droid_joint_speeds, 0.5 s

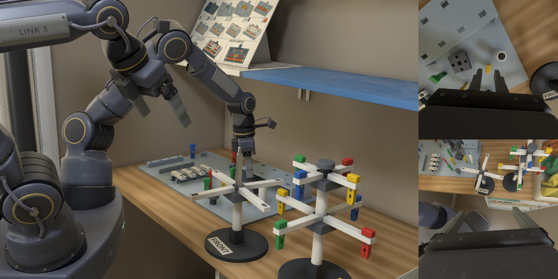R joints -26 -22 2 114 -5 66 -22, 307 -134 405, 38 41 -83, 73 -68 0, 110. L joints -21 46 -57 91 32 46 -42, 523 350 114, 15 0 -99, 1 -100 0, 27. Torso joints 583. Base. Camera 405 -973 597, -1 96 -28, 100 1 2

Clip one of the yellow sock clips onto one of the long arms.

[0.00, 0.00, 0.00, 0.01, 0.00, 0.00, 0.00, 0.00, 0.12, 0.11, 0.12, 0.03, 0.11, -0.16, -0.13, 0.94, 0.001, 0.000, 0.000, 0.000]
